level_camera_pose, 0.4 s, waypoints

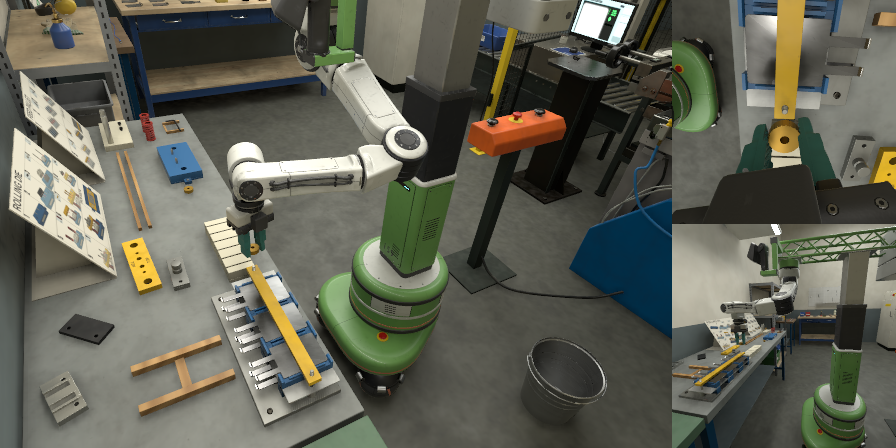R -160 690 799, 0 100 0, -74 0 -67, 29. Base. Camera 841, 3 61 79, 100 -5 0
R460673450500600500426500433029 B500500500

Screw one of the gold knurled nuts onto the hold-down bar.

R460680450500600500426500433000
